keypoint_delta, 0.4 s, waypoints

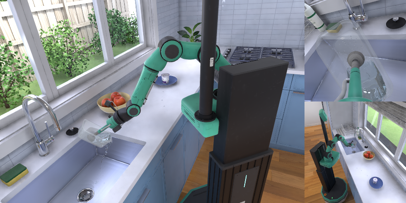R -367 636 830, -86 51 -11, 6 30 95, 0. Camera 1632, -4 48 88, 100 9 0

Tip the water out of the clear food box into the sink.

R519515502474430497470431497
